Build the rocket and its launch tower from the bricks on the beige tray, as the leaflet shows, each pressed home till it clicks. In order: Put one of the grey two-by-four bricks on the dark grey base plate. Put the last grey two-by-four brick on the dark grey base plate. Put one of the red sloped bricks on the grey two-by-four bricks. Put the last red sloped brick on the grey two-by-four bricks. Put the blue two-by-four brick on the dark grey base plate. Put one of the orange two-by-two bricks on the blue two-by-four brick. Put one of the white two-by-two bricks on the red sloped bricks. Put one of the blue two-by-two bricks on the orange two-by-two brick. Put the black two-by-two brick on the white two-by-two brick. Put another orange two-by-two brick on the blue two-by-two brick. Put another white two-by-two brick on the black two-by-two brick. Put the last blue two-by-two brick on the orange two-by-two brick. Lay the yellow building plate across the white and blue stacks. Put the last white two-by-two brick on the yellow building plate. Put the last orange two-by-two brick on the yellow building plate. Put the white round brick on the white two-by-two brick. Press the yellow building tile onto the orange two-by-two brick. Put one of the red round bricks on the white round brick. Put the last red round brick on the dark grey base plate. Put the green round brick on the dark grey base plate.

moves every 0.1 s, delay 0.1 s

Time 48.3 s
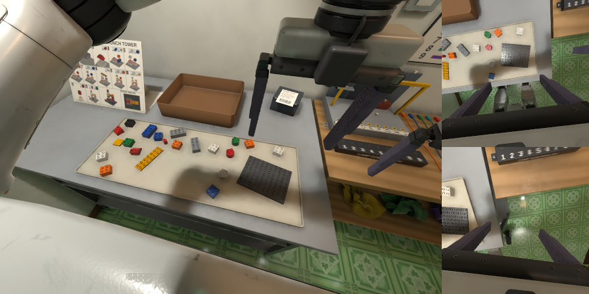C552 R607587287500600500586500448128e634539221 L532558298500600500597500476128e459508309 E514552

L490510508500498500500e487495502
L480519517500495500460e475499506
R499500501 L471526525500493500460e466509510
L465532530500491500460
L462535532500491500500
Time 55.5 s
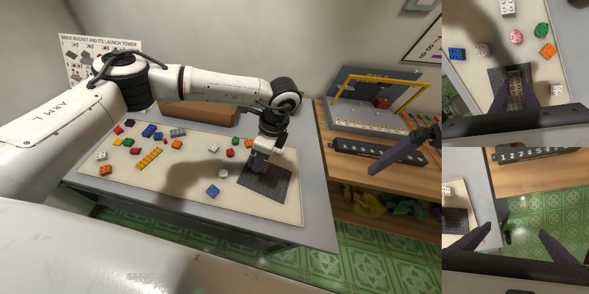C552 R607586288500600500586500448128e634539221 L532617319499600499545501589031e458539314 E514552

hold
hold
hold
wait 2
L499500501
hold
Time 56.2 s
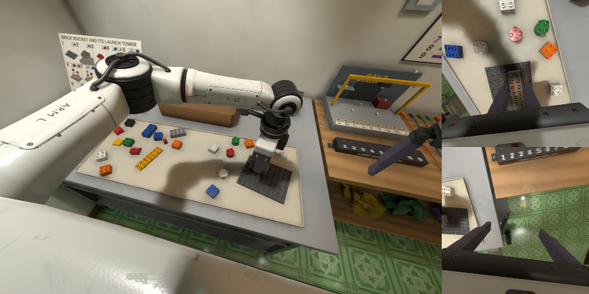C552 R607586288500600500586500448128e634539221 L532617319500600500545500589031e458539314 E514552

hold
hold
L500505500
L500508499
L501506499
L501503499500500499500
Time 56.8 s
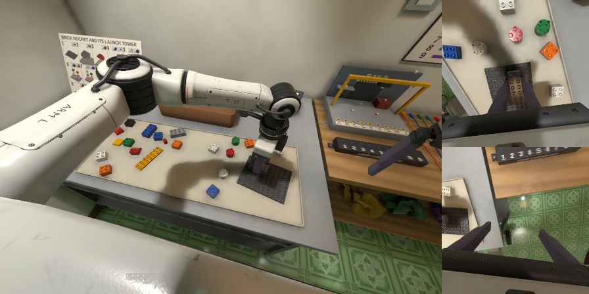C552 R607586288500600500586500448128e634539221 L532619319500600500545500589031e458541314 E514552

L500501500
L500502501
L499502500
L499503500
L499507500
